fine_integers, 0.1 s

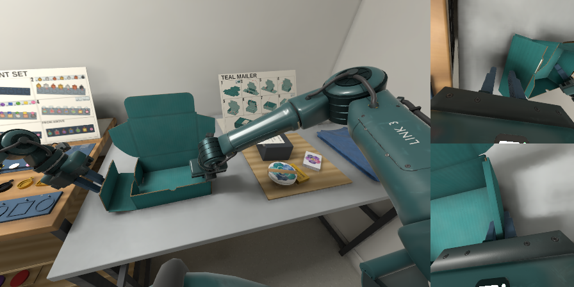R 503 -74 20, 46 2 -89, 3 -100 -1, 10. L 498 260 57, 2 -48 -88, 2 -88 48, 27. Base. Camera 112 -19 461, 78 -18 -61, -22 -97 0
50342,-7431,2039,-30381,-471,-7427,954,49822,26001,5654,26445,360,226,2682,0,0,0

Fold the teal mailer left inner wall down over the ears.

50617,-7504,1237,-30329,-471,-7557,843,50001,22843,7415,25810,350,254,5882,-4,-14,-5
